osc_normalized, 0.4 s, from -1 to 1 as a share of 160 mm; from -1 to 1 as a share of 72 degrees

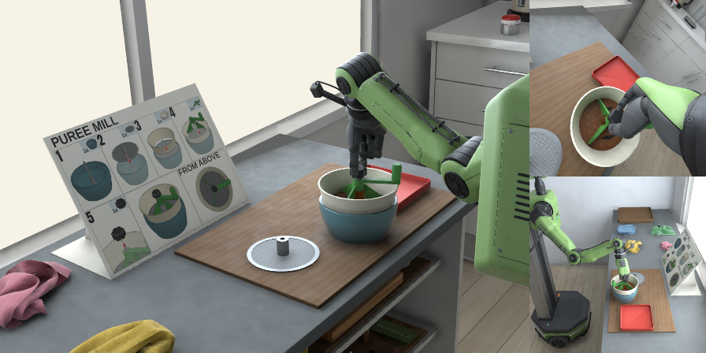R 584 -416 148, -3 24 -97, 22 -95 -24, 14, tips 15 27 124, 16 68 125, 7 44 68, -10 40 60. Base. Camera -189 808 764, 59 -70 -40, -78 -62 -5

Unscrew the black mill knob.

[0.005, 0.011, 0.000, -0.125, 0.168, 0.631, 1.00, 0.000, 0.000, 0.000, 0.000, 0.000, 0.000, 0.000, 0.000, -0.023, 0.000, 0.008, -0.026, 0.000, 0.000, 0.000]
